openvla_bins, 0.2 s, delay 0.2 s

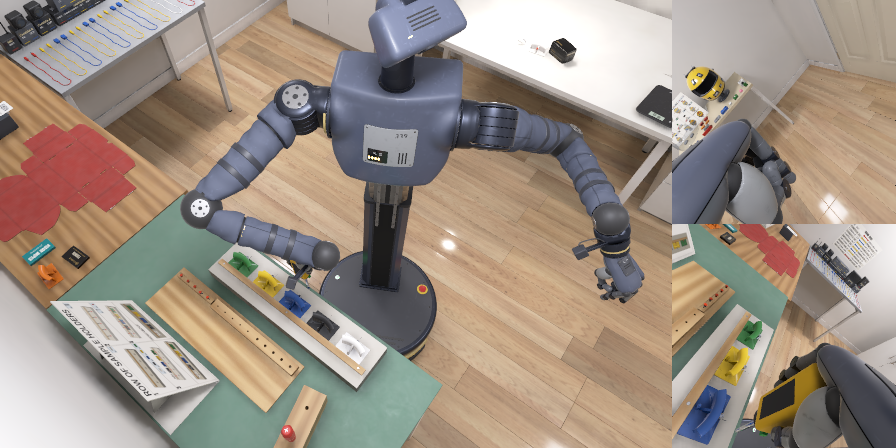R -106 123 1364, 3 50 87, -72 -59 36, 35, tips 5 17 123, 22 65 125, 4 69 126, -13 70 122, -28 87 110. L 660 176 1175, 3 55 83, -53 -70 48, 0, tips 21 -44 80, 18 -47 124, 6 -44 74, -10 -40 66, -22 -38 60. Base. Camera 1444, -3 -55 -84

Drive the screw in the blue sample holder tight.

128 128 128 128 128 128 52 128 128 128 128 128 128 128 128 128 128 128 128 128 128 128 128 128 128 128 128 128 0 128 128 128 128 128 128 128 128 128 128 128 128 128 128 128 128 128 128
